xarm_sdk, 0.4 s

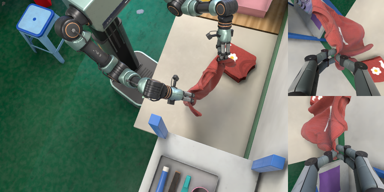R 646 -124 459, 45 42 -79, 77 26 58, 0, tips 0 -4 142, 12 7 144, -12 8 145. L 645 125 460, 34 -52 -78, -69 42 -58, 0, tips 0 4 142, 12 -8 145, -12 -6 144. Base. Camera 872 -413 1695, -31 13 -94, 76 63 -16
right.set_servo_cartesian([645.8, -124.3, 459.2, 143.6, -12.3, 117.2])
right.set_gripper_position(0)
right.move_thumb(0.0, -4.0, 141.9)
right.move_index(11.5, 7.5, 144.4)
right.move_middle(-11.5, 7.5, 144.6)
left.set_servo_cartesian([645.4, 125.2, 459.7, -143.4, -12.6, -130.6])
left.set_gripper_position(0)
left.move_thumb(0.0, 4.5, 142.0)
left.move_index(11.5, -7.8, 145.1)
left.move_middle(-11.5, -5.7, 144.4)
base.move(0.0, 0.0, 0.0)

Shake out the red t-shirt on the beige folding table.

right.set_servo_cartesian([658.2, -122.7, 486.4, 142.8, -11.9, 117.4])
right.move_thumb(0.0, 11.9, 132.6)
right.move_index(11.5, -6.0, 138.0)
right.move_middle(-11.5, -7.3, 137.6)
left.set_servo_cartesian([658.2, 126.6, 485.7, -142.7, -12.1, -130.7])
left.set_gripper_position(3)
left.move_thumb(0.0, -11.3, 132.9)
left.move_index(11.5, 7.8, 137.7)
left.move_middle(-11.5, 7.4, 138.2)
base.move(-1.6, 0.1, 0.0)
